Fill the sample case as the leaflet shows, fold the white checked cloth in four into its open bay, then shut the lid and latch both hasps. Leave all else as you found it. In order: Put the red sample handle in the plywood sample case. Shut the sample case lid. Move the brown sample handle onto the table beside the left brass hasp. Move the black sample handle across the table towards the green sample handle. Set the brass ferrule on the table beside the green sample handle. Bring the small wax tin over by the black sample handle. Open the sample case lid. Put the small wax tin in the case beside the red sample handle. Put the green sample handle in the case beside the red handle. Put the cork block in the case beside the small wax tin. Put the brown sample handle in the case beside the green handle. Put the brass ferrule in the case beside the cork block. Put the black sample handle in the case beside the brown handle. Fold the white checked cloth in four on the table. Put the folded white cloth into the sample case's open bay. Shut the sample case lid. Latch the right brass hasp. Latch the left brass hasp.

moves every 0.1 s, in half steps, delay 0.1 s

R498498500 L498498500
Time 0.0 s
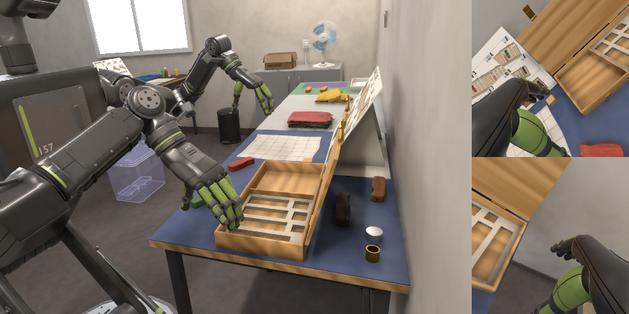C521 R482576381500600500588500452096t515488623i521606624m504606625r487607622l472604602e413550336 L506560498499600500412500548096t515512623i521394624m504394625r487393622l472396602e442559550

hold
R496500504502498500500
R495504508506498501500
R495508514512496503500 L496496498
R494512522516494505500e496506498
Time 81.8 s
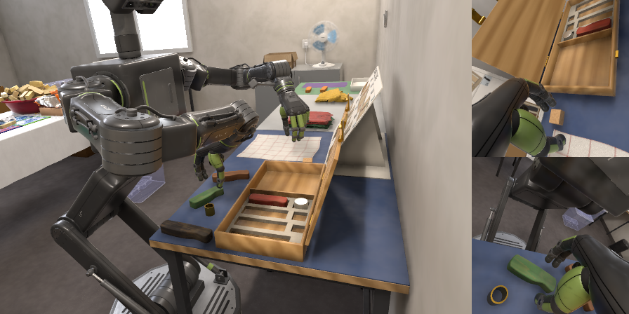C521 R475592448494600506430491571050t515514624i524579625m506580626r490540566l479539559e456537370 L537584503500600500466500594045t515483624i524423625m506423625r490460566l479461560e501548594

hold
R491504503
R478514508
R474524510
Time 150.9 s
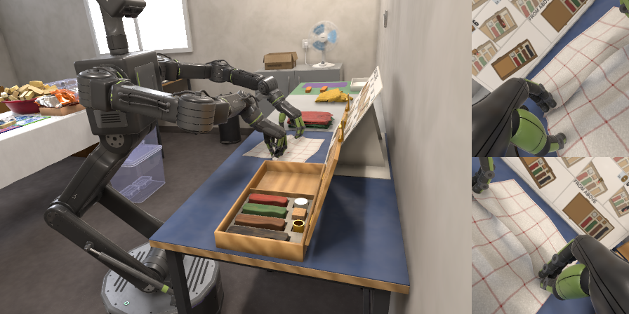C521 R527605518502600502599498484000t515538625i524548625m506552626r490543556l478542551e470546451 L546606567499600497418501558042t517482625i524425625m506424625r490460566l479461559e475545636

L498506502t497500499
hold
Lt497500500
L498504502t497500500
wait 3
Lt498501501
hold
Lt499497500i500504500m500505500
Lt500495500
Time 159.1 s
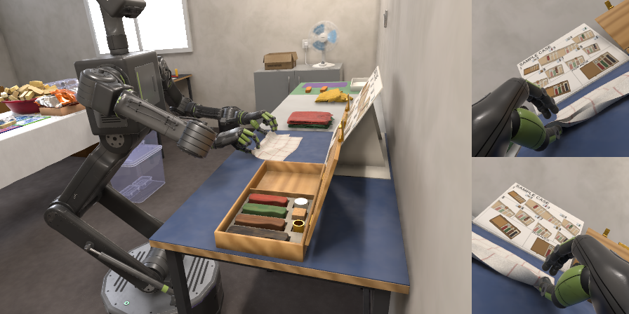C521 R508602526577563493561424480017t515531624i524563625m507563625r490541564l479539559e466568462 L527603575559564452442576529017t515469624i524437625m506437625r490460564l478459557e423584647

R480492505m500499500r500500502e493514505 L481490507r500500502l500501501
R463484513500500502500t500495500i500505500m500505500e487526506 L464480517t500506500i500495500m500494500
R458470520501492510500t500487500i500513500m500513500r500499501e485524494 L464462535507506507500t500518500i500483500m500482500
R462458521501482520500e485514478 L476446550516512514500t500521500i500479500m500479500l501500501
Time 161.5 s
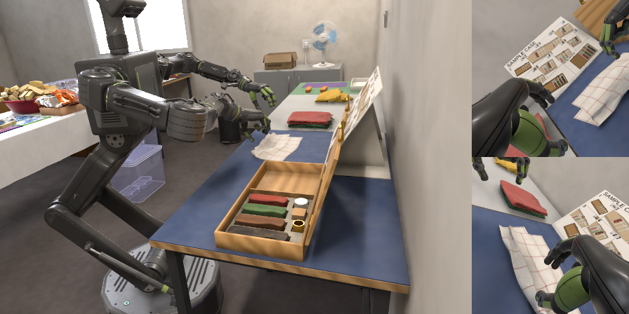C521 R515593537525595518584469545042t515518624i524575625m507576625r490540566l479540559e465549442 L524583596535587465439550561060t515491624i524415625m506416625r490460566l479461560e432534666

R547502516484454518500e531406538
R544500512484460514500e531426550
R540502513483462510500
R536508513485462508500
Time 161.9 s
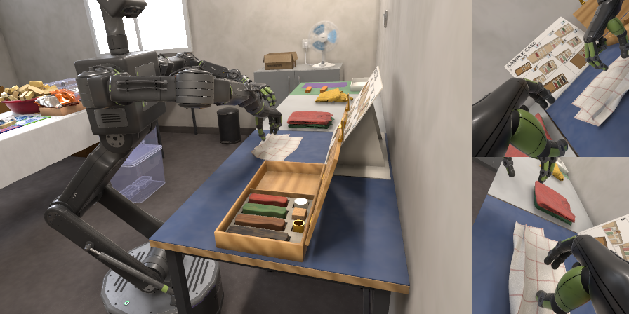C521 R524594540508599511567487573042t515518624i524575625m507576625r490540566l479540559e472531450 L524582596536587465439550561060t515491624i524415625m506416625r490460566l479461560e432534666

R530518516485458506500
R518526516487460506500
R508526515491468505500
R501518510496480503500
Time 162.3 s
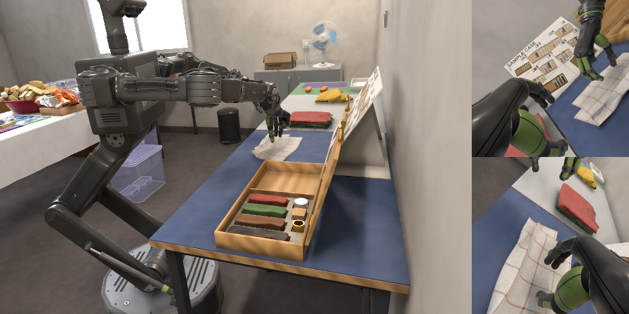C521 R530599544500600501544499590042t515518624i524575625m507576625r490540566l479540559e475534461 L524583596535587465439550561060t515491624i524415625m506416625r490460566l479461560e432534666

hold
hold
hold
hold
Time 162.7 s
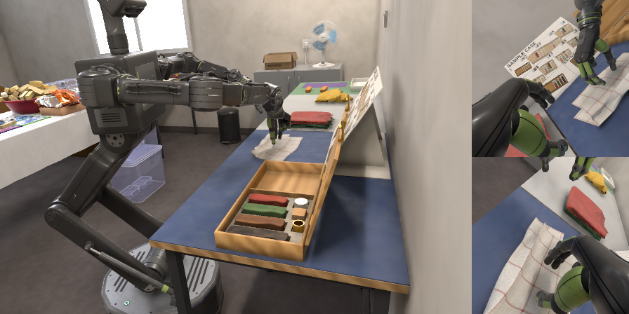C521 R530600545499600501538500592042t515518624i524575625m507576625r490540566l479540559e476537465 L524582596536587465439550561060t515491624i524415625m506416625r490460566l479461560e432534666

R498500498
R492506503500496498500
R487514506500490498500
R483516508502488498500
R485516508502490500500
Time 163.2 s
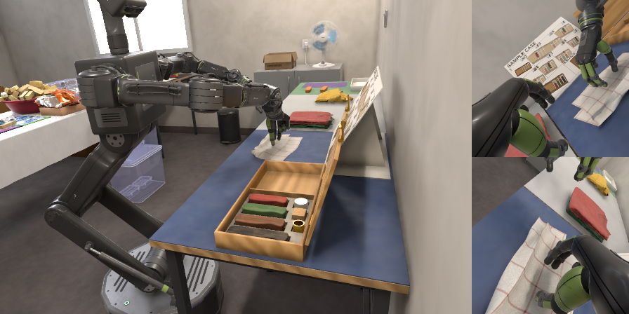C521 R529602545500600500535500594042t515518624i524575625m507576625r490540566l479540559e476538465 L524582596536587465439550561060t515491624i524415625m506416625r490460566l479461560e432534666

R491510505
R494506501
R498504498
R498504498
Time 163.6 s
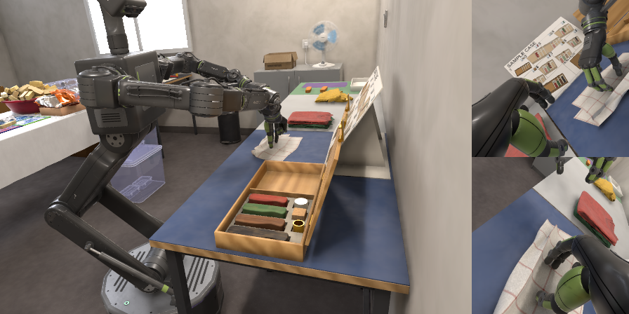C521 R527605547500600501531499595042t515518624i524575625m507576625r490540566l479540559e476541466 L524583596536587465439550561060t515491624i524415625m506416625r490460566l479461560e432534666

R498504498
hold
Rm499499500
Rt501501501
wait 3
Rt500506500i500496500m501495500
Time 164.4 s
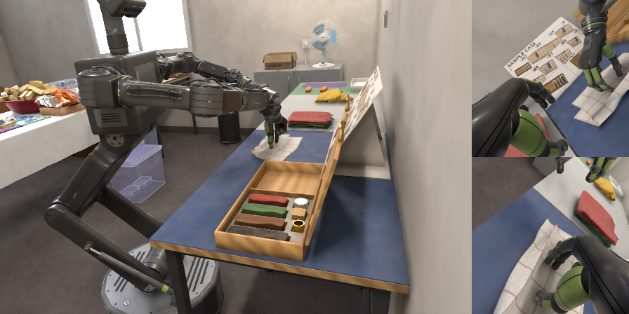C521 R527605547500600501531499595042t515518625i524575625m506575625r490540566l479540559e476541466 L524582596536587465439550561060t515491624i524415625m506416625r490460566l479461560e432534666

hold
Rt500506499i500496500m500495500
R498504498t500507499i500496500m500495500
Ri500496500m500495500
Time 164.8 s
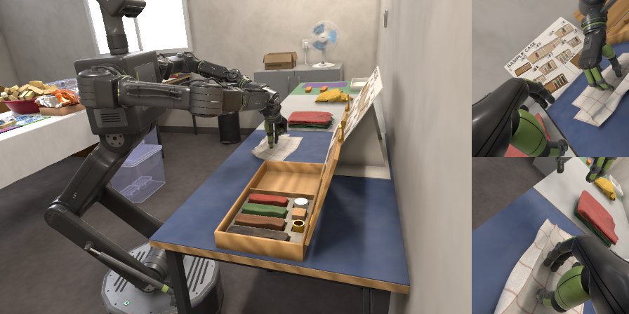C521 R527605547500600501531499595033t515522625i524571625m506570625r490540566l479540559e476541466 L524582596536587465439550561060t515491624i524415625m506416625r490460566l479461560e432534666

Ri500496500m500495500
R496502499t500504500i500496500m500495500
Rt500504500i500496500m500495500
R498502498t500504500i500496500m500495500
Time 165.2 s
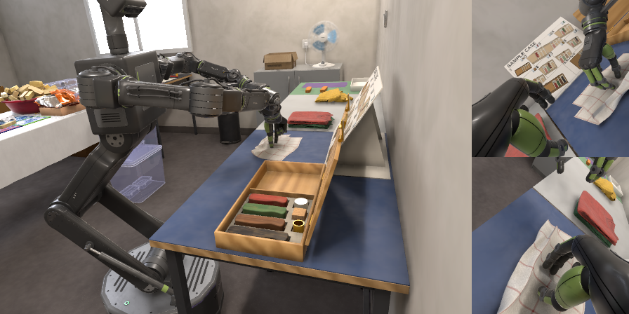C521 R527605547500600501531499595024t514526624i524566625m506564625r490540566l479540559e476541466 L524582596536587465439550561060t515491624i524415625m506416625r490460566l479461560e432534666

Rt500505500i500496500m500494500
Rt500505500i500496500m500494500
Rt500505500i500496500m500494500
R498504498t500505500i500496500m500494500
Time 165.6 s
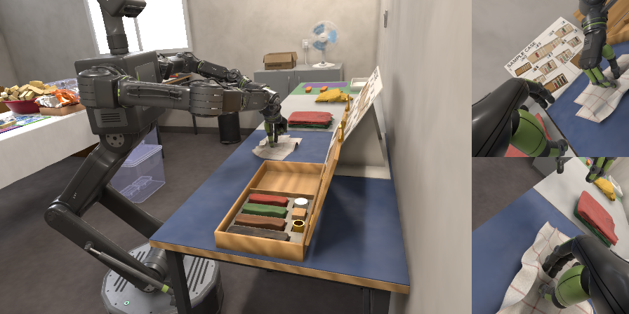C521 R527605547500600501531499595014t515530624i524560625m506557626r490540566l479540559e476541466 L524582596536587465439550561060t515491624i524415625m506416625r490460566l479461560e432534666

Rt500505500i500495500m500494500
Rt500506500i500495500m500494499
Rt500506499i500495500m500493499
Rt500503499i500495500
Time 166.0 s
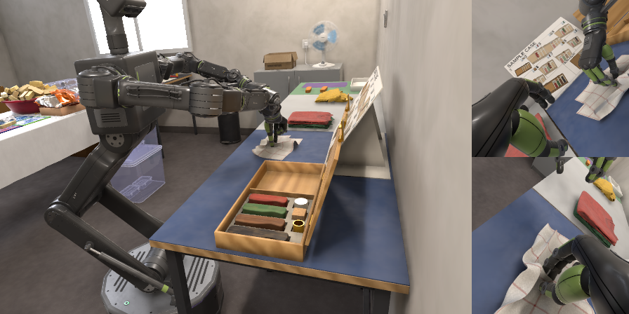C521 R527605547500600501531499595005t515533625i524555625m507552626r490540566l479540559e476541466 L524582596536587465439550561060t515491624i524415625m506416625r490460566l479461560e432534666

R498504498i500495500m499497499
Ri500494499m499499499
R496502497t500505499i499498499m499497499
Rt501512497i498497498m499494497r500500499l500500499
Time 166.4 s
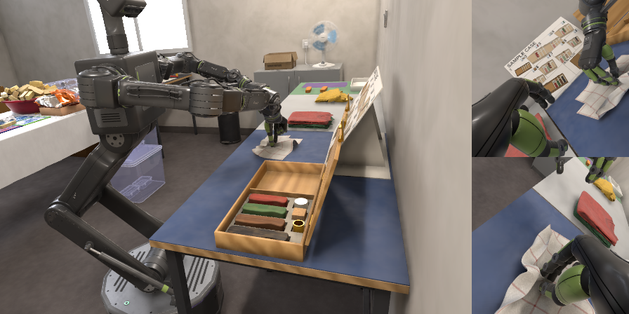C521 R527605547500600501531499595003t514532625i524550626m506550626r490540566l479540559e476541466 L524582596536587465439550561060t515491624i524415625m506416625r490460566l479461560e432534666

Rt502518494i498495497m499491495r500500497l500500497
R497504496t502520493i498493497m499490494
Rr500500497
Rr500500497l501501498
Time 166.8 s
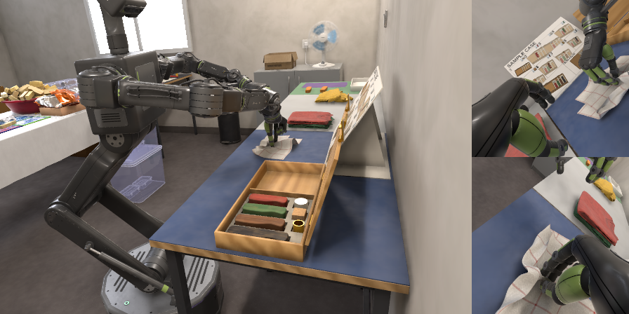C521 R527605547500600501531499595000t514535624i524550625m505549626r490540563l479540557e476541466 L524582596536587465439550561060t515491624i524415625m506416625r490460566l479461560e432534666

Rm500490495l501501498
Rr500500497l500501498
R498498498r500500497l500500498
R494478501l500500498
R490454501r500501498l500500498
